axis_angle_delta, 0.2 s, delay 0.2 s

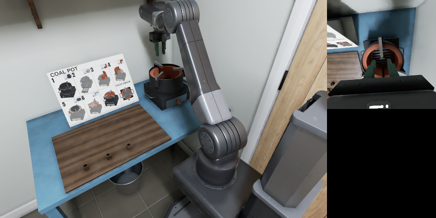R 690 -223 1037, -1 0 -100, -8 -100 0, 33. Base. Camera -175 407 1473, 63 -46 -62, -61 -79 -3

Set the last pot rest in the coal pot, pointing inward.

position: -9.8 0.7 2.6; rotation: -0.99 0.12 -0.05 0.5; gripper: 9.5
base: 0.0 0.0 0.0
